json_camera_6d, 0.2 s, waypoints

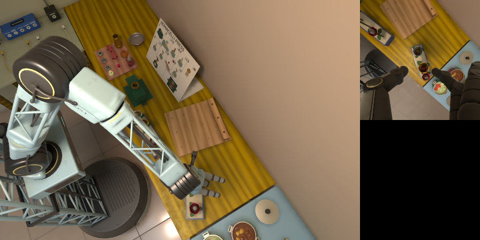R 47 238 1013, 14 19 97, 94 29 -19, 59, tips 0 -42 175, 30 122 159, 0 40 178, -30 120 161. Base. Camera 1401, -4 -39 -92
{"arm": {"position": [0.047, 0.238, 1.013], "rotation": [0.316, -0.939, 0.137, 0.939, 0.288, -0.188], "gripper": 0.059, "thumb": [0.000, -0.042, 0.175], "index": [0.030, 0.122, 0.159], "middle": [0.000, 0.040, 0.178], "ring": [-0.030, 0.120, 0.161]}, "base": [0.000, 0.000, 0.000]}

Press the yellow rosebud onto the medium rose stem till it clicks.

{"arm": {"position": [0.046, 0.243, 0.998], "rotation": [0.317, -0.938, 0.139, 0.939, 0.290, -0.185], "gripper": 0.059, "thumb": [0.000, -0.042, 0.175], "index": [0.030, 0.125, 0.156], "middle": [0.000, 0.040, 0.178], "ring": [-0.030, 0.125, 0.157]}, "base": [0.000, 0.000, 0.000]}
